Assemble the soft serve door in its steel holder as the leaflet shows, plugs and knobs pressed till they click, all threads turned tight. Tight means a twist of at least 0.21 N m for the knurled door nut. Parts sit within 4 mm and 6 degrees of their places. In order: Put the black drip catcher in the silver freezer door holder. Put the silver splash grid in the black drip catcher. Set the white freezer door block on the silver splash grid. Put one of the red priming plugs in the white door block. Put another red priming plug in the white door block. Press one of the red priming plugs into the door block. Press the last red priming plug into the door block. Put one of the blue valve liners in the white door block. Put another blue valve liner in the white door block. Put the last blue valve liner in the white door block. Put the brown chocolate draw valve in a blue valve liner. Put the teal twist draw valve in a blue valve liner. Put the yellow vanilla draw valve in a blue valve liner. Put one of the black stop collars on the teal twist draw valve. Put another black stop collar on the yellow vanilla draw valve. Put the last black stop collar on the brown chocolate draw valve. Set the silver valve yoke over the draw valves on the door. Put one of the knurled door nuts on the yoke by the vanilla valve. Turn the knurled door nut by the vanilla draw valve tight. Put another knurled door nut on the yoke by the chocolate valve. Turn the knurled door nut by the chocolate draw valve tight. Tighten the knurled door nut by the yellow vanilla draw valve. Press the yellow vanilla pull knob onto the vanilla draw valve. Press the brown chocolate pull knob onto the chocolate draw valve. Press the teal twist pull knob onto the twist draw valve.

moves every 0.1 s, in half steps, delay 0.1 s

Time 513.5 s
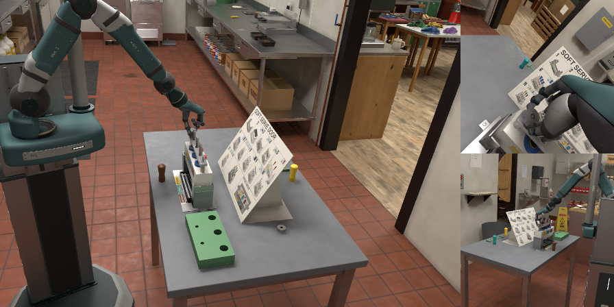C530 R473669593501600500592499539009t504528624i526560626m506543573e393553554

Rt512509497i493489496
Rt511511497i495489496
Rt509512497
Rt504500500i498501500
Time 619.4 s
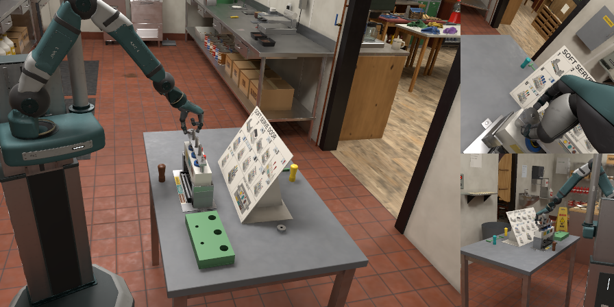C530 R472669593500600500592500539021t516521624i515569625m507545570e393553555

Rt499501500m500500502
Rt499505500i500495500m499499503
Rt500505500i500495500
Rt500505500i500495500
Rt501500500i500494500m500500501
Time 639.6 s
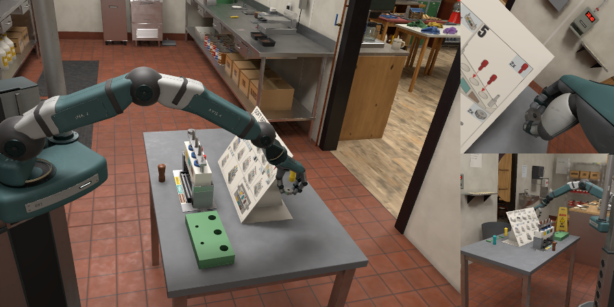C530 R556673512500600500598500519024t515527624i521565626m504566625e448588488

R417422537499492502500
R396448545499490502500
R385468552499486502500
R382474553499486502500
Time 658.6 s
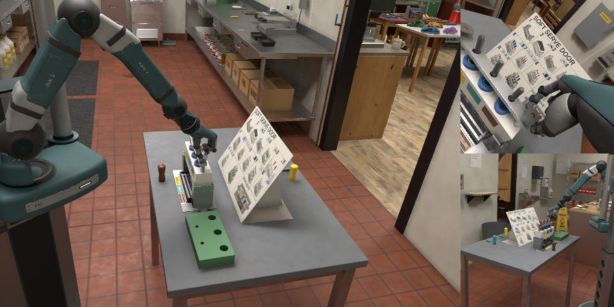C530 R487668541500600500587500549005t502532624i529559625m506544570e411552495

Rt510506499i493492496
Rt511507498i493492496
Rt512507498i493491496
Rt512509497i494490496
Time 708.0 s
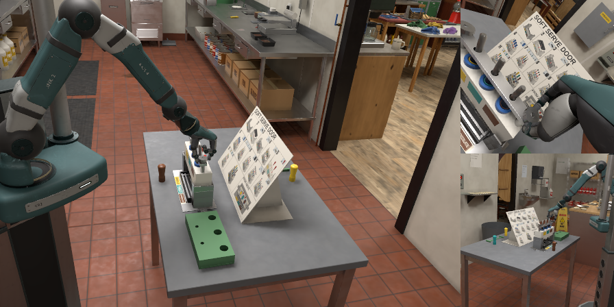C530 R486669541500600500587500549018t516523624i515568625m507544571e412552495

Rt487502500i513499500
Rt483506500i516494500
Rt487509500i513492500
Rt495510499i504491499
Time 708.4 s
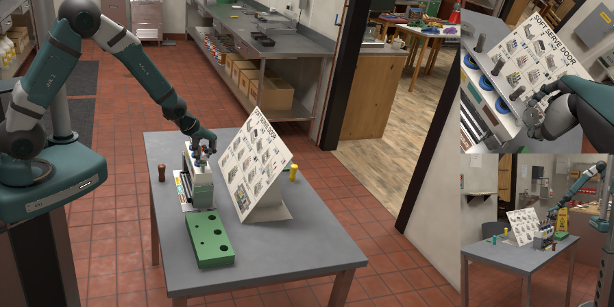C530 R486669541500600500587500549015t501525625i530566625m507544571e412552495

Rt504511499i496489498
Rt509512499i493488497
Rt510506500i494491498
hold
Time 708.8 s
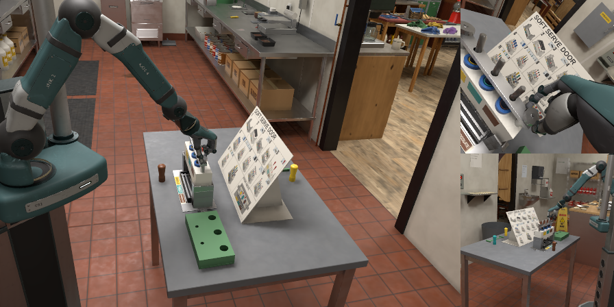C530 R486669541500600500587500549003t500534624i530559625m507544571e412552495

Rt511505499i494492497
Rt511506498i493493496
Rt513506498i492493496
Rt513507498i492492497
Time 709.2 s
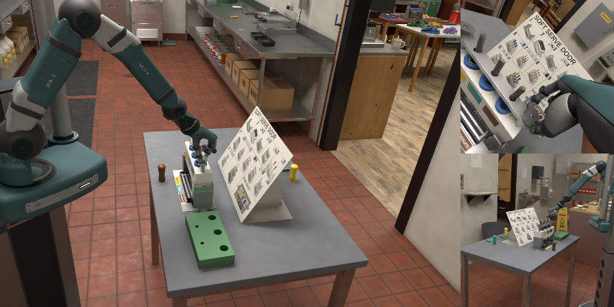C530 R486669541500600500587500549007t503531624i526561625m507544571e412552495

Rt514509498i493491497
Rt514510498i494490497
Rt513511497
Rt509499500i496501500
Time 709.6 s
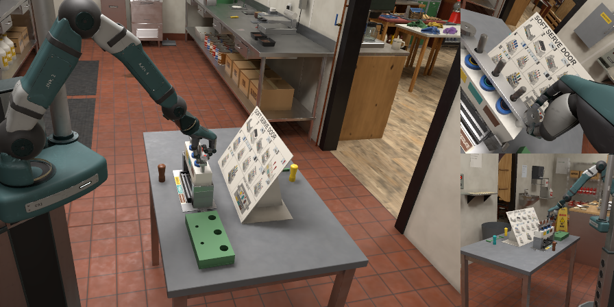C530 R486669541500600500587500549012t509527624i517564625m507544571e412552495

Rt507496500i498505500
Rt506495500i499506500
Rt500497500i503504500
Rt490500500i510500500
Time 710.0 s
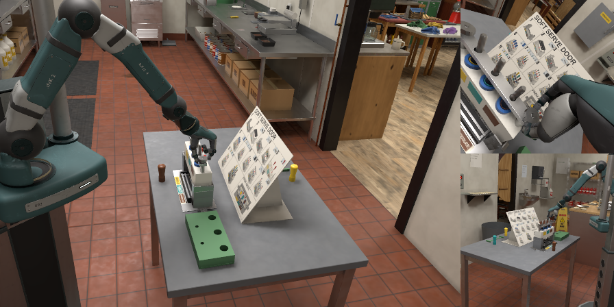C530 R486669541500600500587500549019t516522624i515569625m507544571e412552495

Rt483505500i515495500
Rt484509500i515492500
Rt492509500i508492499
Rt501511499i499490498
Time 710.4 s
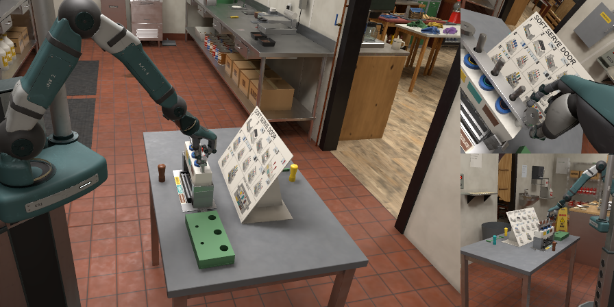C530 R486669541500600500587500549012t498527625i532564626m507544571e412552495

Rt508512499i493488497
Rt509511499i493489497
Rt510505500i494492498
Ri494492497
Rt511505499i493492497
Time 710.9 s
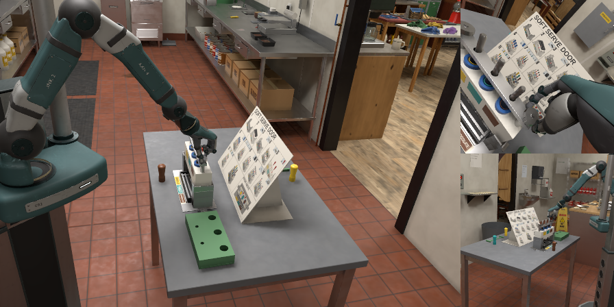C530 R486669541500600500587500549003t500534624i530559625m507544571e412552495

Rt512506498i493492496
Rt513506498i493492496
Rt515507498i494493496
Rt515507498i494492497
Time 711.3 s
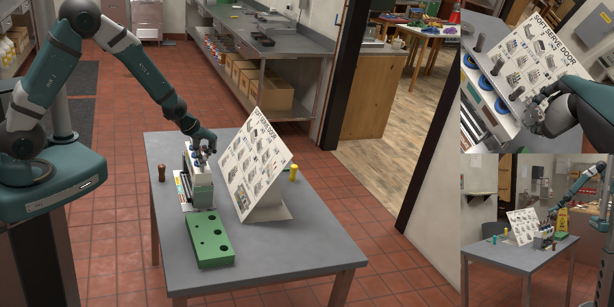C530 R487669541500600500587500549006t502532623i524562625m507544571e412552495

Rt515508498i495491497
Rt515508499i497492498
Rt510493502i498506501
Rt510491502i499508501
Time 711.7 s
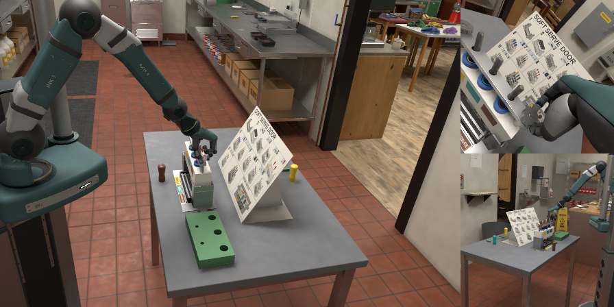C530 R487670541500600500587500549007t505531623i516562624m507544571e412552495

Rt508492501i502507500
Rt496498500i507503500
Rt488503500i513497500
Rt485508500i514493500
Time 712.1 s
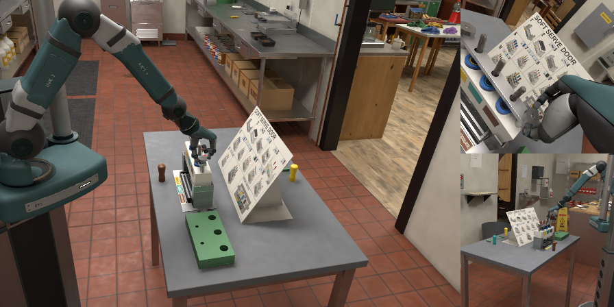C530 R486669541500600500587500549020t512522624i518569625m507544571e411552495

Rt490509500i510492500
Rt498510500i502491499
Rt506511499i495489498
Rt510512499i493488497
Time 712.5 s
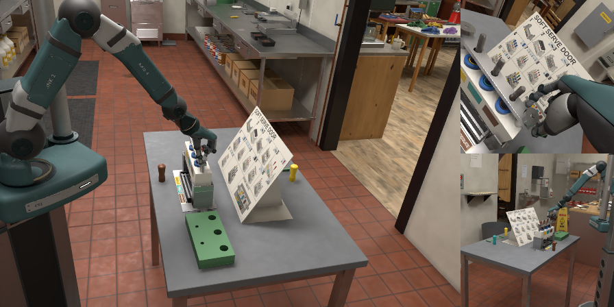C530 R486669541500600500587500549007t498531625i532561625m507544571e412552495

Rt510506500i494492498
Rt510506500
hold
Rt510506499i495492497
Rt511506499i495492497
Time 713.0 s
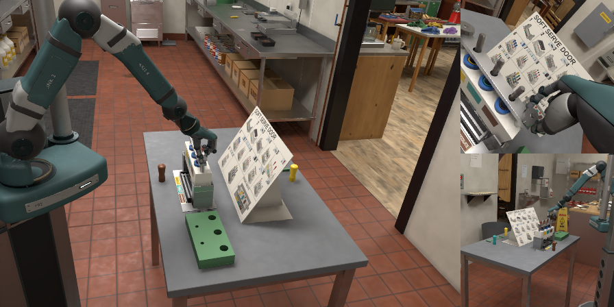C530 R487669541500600500587500549004t501533624i529560626m507544571e412552495

Ri494492496
Rt512506498i494493496
hold
Rt512507499
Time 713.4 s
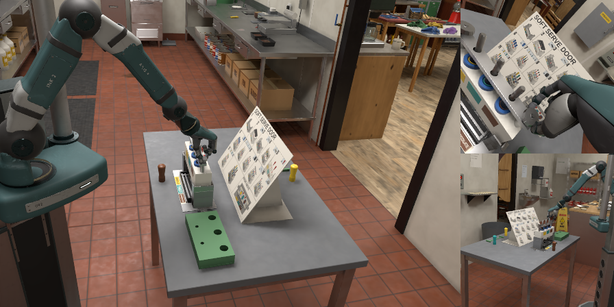C530 R487670541500600500587500549006t502532623i524561625m507544571e412552495

Rt505496501i500503500
Rt504493501i502506500
Rt503493501
Rt499497501i503502501
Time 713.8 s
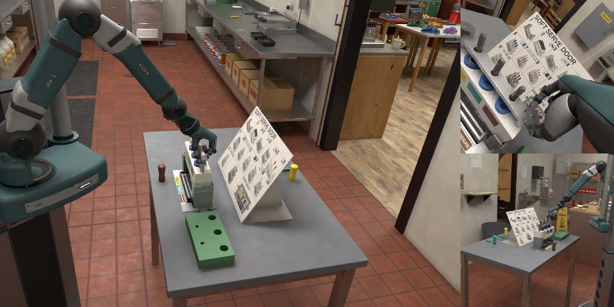C530 R486669541500600500587500549014t504526624i524566625m507544571e412552495

Rt495501500i506498500
Rt493505500i507496500
Rt494506500i506495500
Rt498507500i501494500
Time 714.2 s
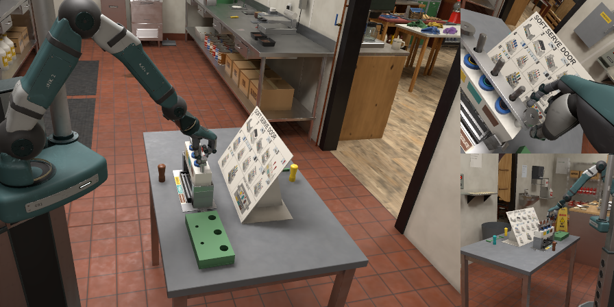C530 R486669541500600500587500549012t499527624i532564625m507544571e412552495

Rt505509500i496491499
Rt510511499i493488497
Rt511507500i494491497
hold
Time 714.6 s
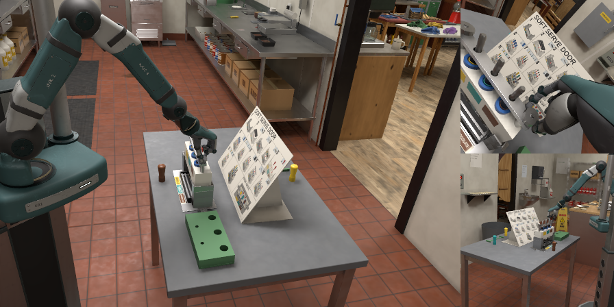C530 R486669541500600500587500549003t500534624i530559625m507544571e412552495

hold
Ri495492497
hold
Rt510506499i495492497
Ri495492497
hold
Ri496492497
Rt502498501i500501500
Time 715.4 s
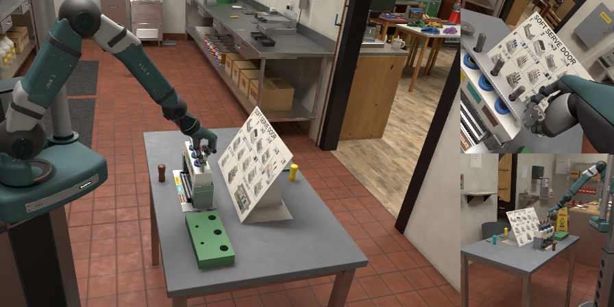C530 R487669541500600500587500549005t501533624i527560625m507544571e412552495

Rt500496501i502503500
Rt499494501i503504500
Rt499496500i503503500
Rt498499500i503501500
Rt497502500i503498500
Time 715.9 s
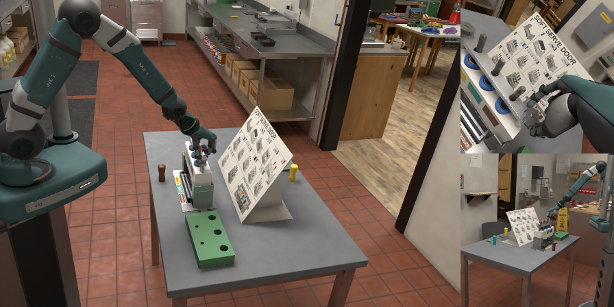C530 R486669541500600500587500549012t500527624i530564625m507544571e412552495

Rt496503500i503497500
Rt499504500i501496500
Rt504507500i497494499
Rt509510499i494490497
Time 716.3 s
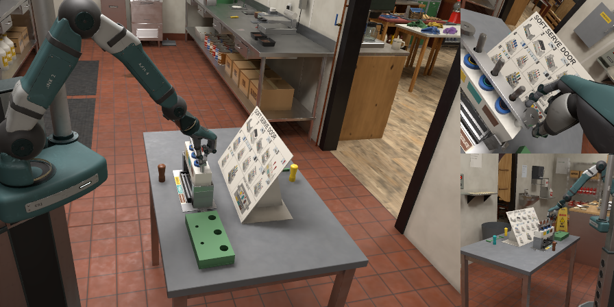C530 R486669541500600500587500549008t496530624i533562625m507544571e412552495

Rt510511499i493489497
Rt509506500i494492498
Rt509506500
Rt509506500
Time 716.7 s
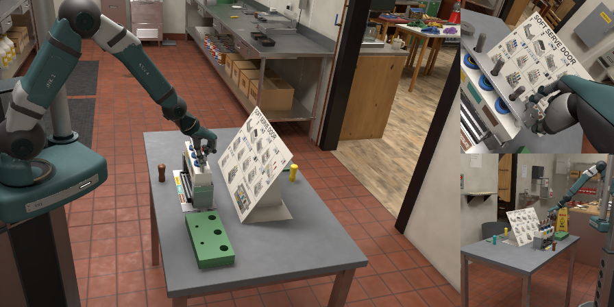C530 R486669541500600500587500549003t500533624i529559626m507544571e412552495

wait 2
Ri496492497
hold
Rt509506500
Rt510506499
Rt506507499i498492497
Rt501501500i501498499
Rt497496500i504503499
Rt499495500i502505500
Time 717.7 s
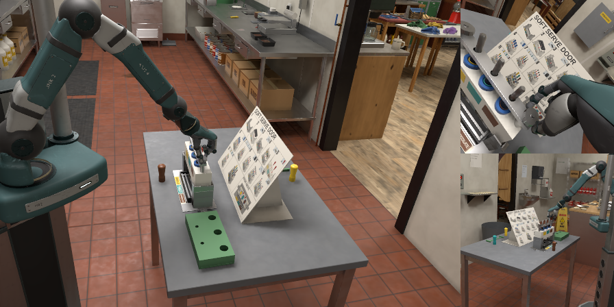C530 R487669541500600500587500549005t500533624i530560625m507544571e412552495

Rt504493500i497507500
Rt510492500i490507500
Rt514493500i486506500
Rt499501500i501500500
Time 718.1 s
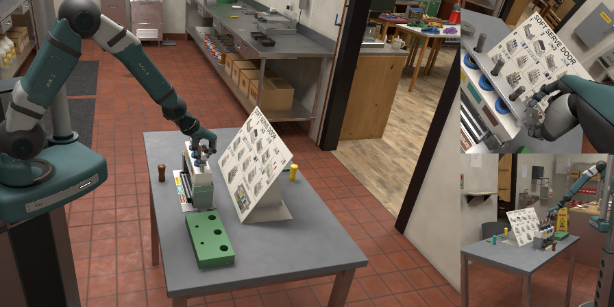C530 R486669541500600500587500549017t506524624i524568625m507544571e412552495

Rt501501501i499501501m500500501
Rt506499500i495502500m499500503
hold
Rt506508500i495498500m500500502
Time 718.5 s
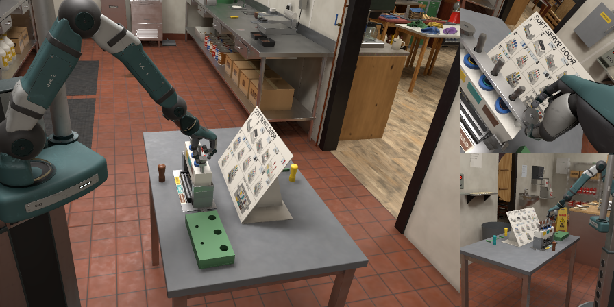C530 R486669541500600500587500549019t512523625i519571625m506544573e412552495

Rt502501500i498497500
Ri499496500
Ri500495500
Ri500495500
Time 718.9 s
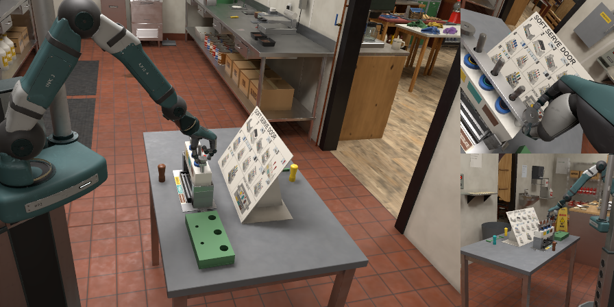C530 R486669541500600500587500549018t515523625i515568625m506544574e412552495

Ri500495500
Ri500495500
Rt501505499i500496499
Rt501509498i501493497m500500498
Rt501513497i501490496m500500497
Rm500500497
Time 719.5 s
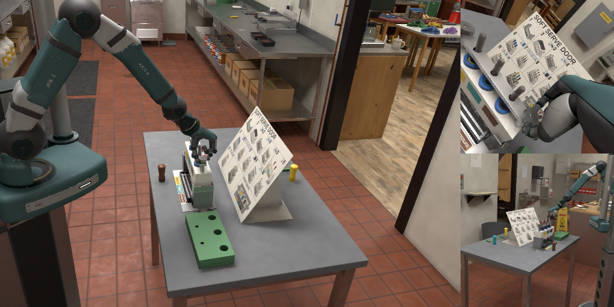C530 R486669541500600500587500549015t515524624i515564625m507544573e412552495

Rt501511498m500500497
Rm500500497
Rm500500497
hold
Rm500500497
hold
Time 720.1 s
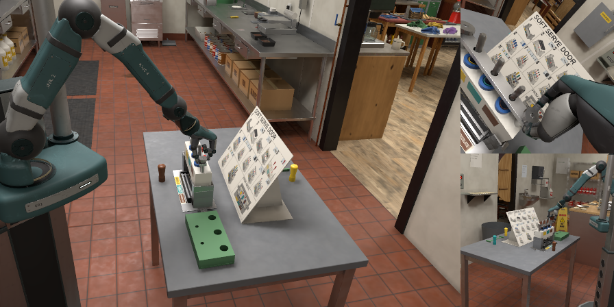C530 R486669541500600500587500549015t515524624i515563625m507544568e412552495

Rm500500497
hold
Rm500500497
hold
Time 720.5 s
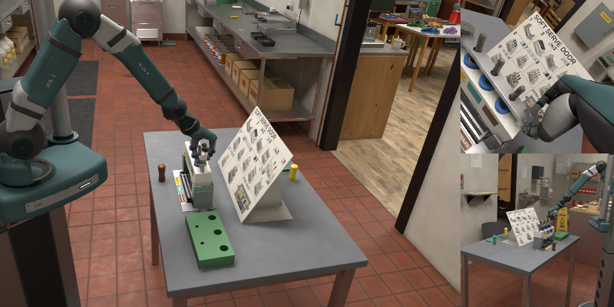C530 R486669541500600500587500549015t515524624i515563625m507544565e412552495

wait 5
Rt501507498i501493498m500500501
Rt500497500i500503500m500500502
Rt499495500i501505500m500500503
Rt494497500i506503500m500500503
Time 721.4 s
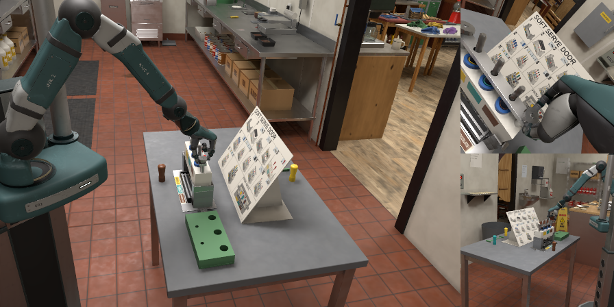C530 R486669541500600500587500549017t514522624i515565625m507544564e412552495

Rt487502500i512499500
Rt484507500i515494500m500500502
Rt488509500i510492500
Rt496509500i503491499m500500502
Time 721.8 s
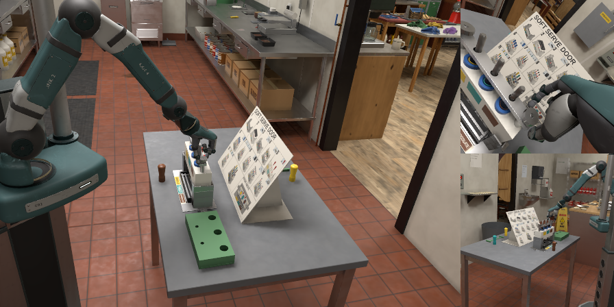C530 R486669541500600500587500549015t500524624i530564625m507544567e412552495

Rt505511500i496489498
Rt509512499i493488497
Rt510506500
Rt510505500i494491497
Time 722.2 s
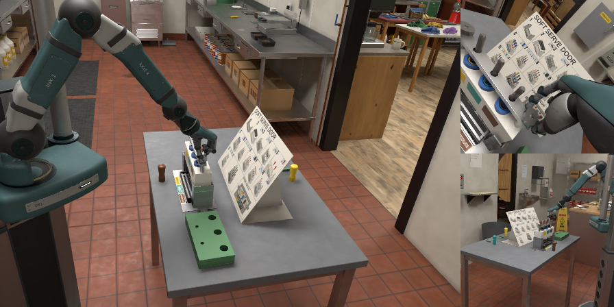C530 R487669541500600500587500549003t500533624i530558625m507544569e412552495

Ri493491496m500500501
Rt511505499i493491496
Rt513505499i493491496
Rt514505498i493491496
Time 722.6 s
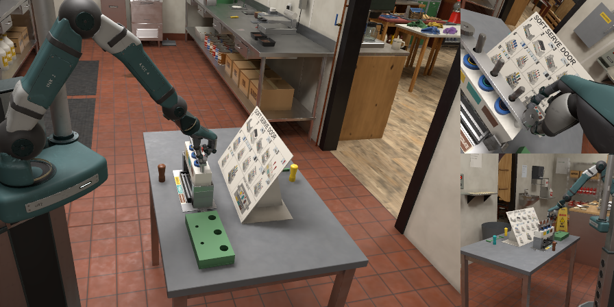C530 R487669541500600500587500549006t501531624i526560626m507544569e412552495

Rt514506498i493491496
Rt515506498i494491496
hold
Rt511495501i497503500
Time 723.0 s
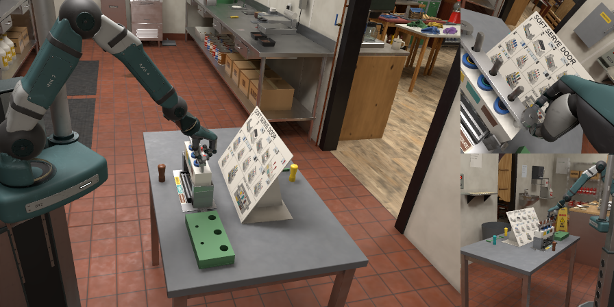C530 R487670541500600500587500549008t504529623i517560625m507544569e412552495

Rt510492502i499507501
Rt509492501i499507500
Rt500496500i504503500
Rt491500500i510500500
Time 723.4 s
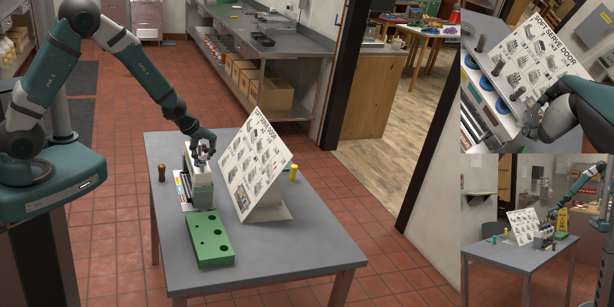C530 R486669541500600500587500549020t514521624i516567625m507544570e412552495

Rt485505500i514495500
Rt485509500i513492500
Rt492509500i506492500
Rt502510500i499491499
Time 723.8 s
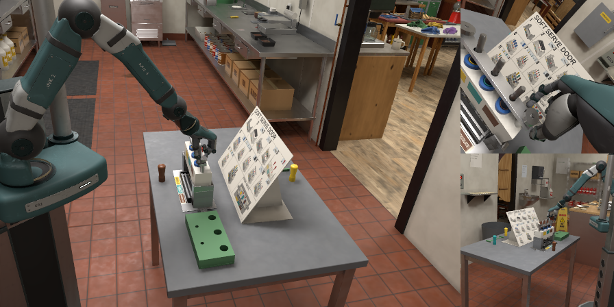C530 R486669541500600500587500549012t498526624i532562625m507544570e412552495

Rt509512499i494488497
Rt510511499i493488496
Rt509505500i493491497
Rt510505500
Rt510505499i492492496
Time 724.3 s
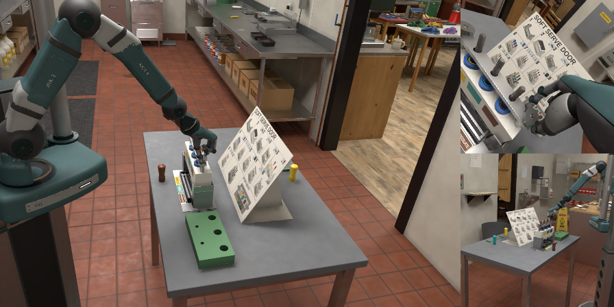C530 R486669541500600500587500549004t501532624i530558625m507544570e412552495

Rt512505499
Rt513505499i492492496
Rt514506498i493491496
Rt515506498i494491496
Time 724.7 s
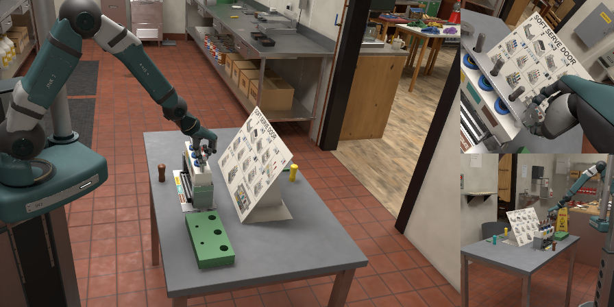C530 R487669541500600500587500549007t502530623i523561625m507544570e412552495

Ri496490496
Rt514508499i498491497
Rt510503500i499496499
Rt509495501i499503500
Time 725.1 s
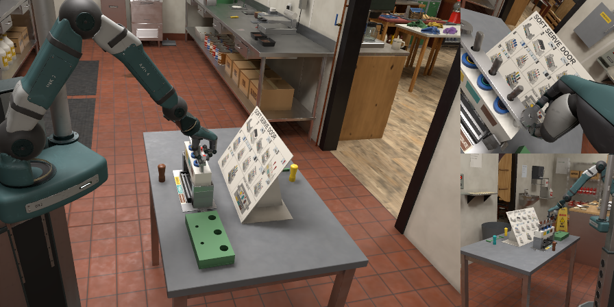C530 R487670541500600500587500549009t505529623i516560624m507544570e412552495

Rt509491502i499508501
hold
Rt503496500
hold
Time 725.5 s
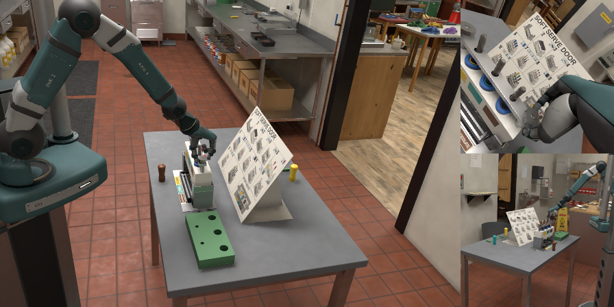C530 R486669541500600500587500549021t514520625i515568625m507544570e412552495

hold
hold
Rt501502500i500502500m500500502
Rt501503500i500503500m499499504
hold
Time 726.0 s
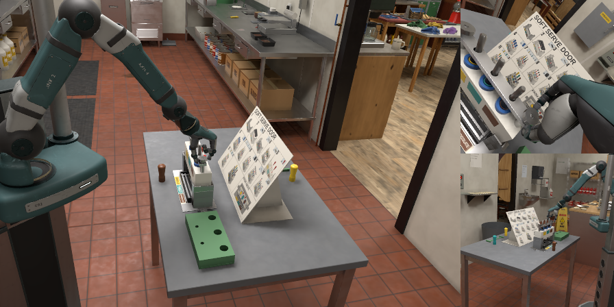C530 R486669541500600500587500549021t515520624i515569625m507544571e412552495

Rt500499500i500504500m500500502
R498502499501500498500m500500501
Ri500502500
Rm500500501
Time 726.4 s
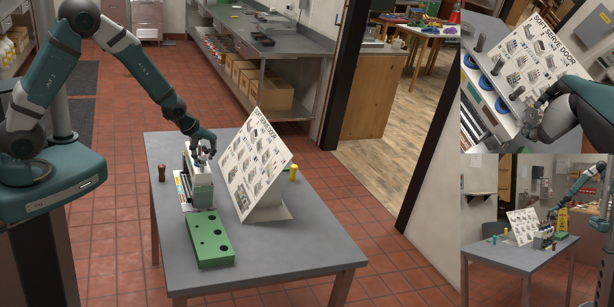C530 R486669541500600500587500549023t515520624i515573625m506543574e412552495

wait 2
Rt501504500i500495500
hold
Rt500504500i500495500
Rt500504500i500495500
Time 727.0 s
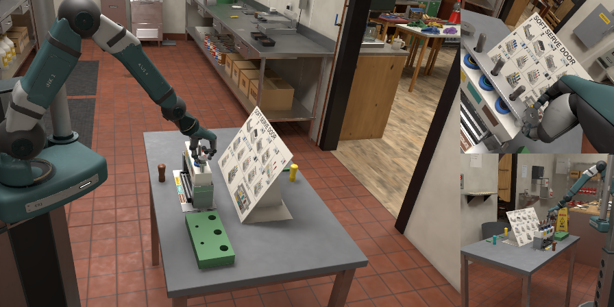C530 R486669541501600500587500549019t515523624i515569625m506543574e411552495

Rt500498500i500495500
Rt500498500i500495500
Ri500497500
Rt500505500i500496499m500500499
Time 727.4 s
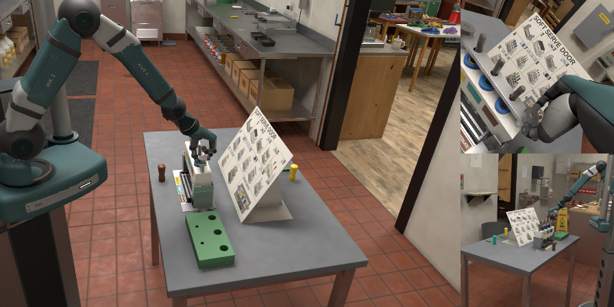C530 R486669541501600500587499549017t515522624i515565626m506543574e411552495

Rt501509499i501493498m500500497
Rt501512498i502490497
Rt501510498m500500497
Rt500511498i501489497m500500497
Rm500500497
Rt501511498m500500497
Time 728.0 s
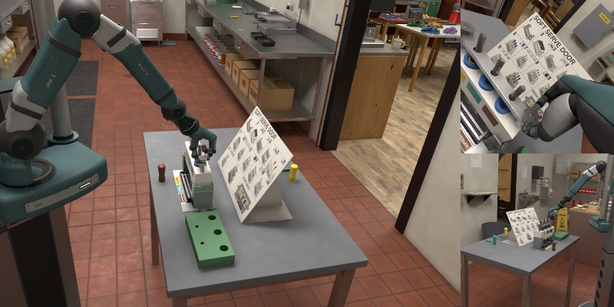C530 R486669541500600500587500549014t515525624i515564625m507543570e411552495

hold
Rm500500497
hold
Rm500500497
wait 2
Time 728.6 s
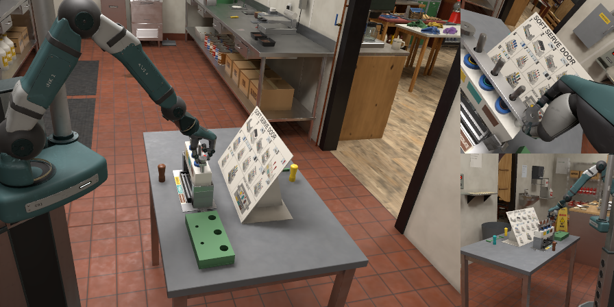C530 R486669541500600500587500549014t515525624i515564625m507544565e411552495

Rm500501498
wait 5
Rt501505499i501495499m500500501
Rt500496500i500504500m500500502
Rt498495500i502505500m500500503
Rt492497500i507502500m500500503
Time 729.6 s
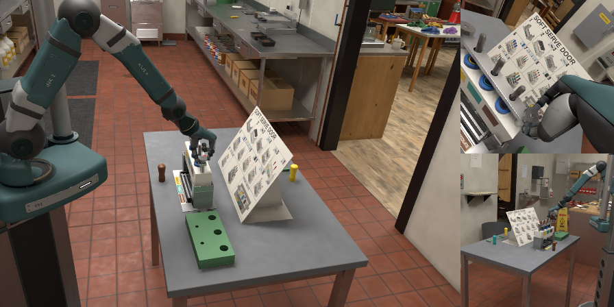C530 R486669541500600500587500549018t515523624i515566625m507544564e411552495

Rt486502500i513498500
Rt485507500i515493500m500500502
Rt490509500i510492500
Rt498510500i502491499m500500502
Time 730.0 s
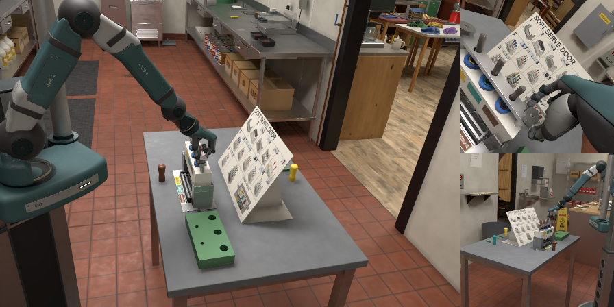C530 R486669541501600500587500549015t500525625i531563626m507544567e411552495

Rt506511500i495489498
Rt509512499i492488496
Rt509506500i493490497
Rt510505500i494491497
Rt511505499i494491496
